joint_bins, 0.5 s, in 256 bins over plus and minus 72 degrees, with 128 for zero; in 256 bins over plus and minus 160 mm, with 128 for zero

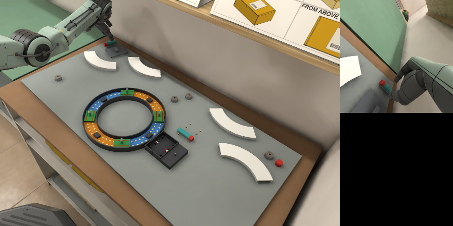R joints 15 60 38 28 -66 -79, 904 -142 823, 32 -25 -91, 62 78 0, 15, tips 20 32 149, 20 80 150, 8 52 90, -13 48 79. Torso joints 479. Base. Camera -176 -660 1510, 68 12 -72, 22 -97 5

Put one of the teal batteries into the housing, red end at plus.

128 129 126 129 129 126 33 128 128 128 128 128 128 128 128 128 128 128 128 128 128 128 128
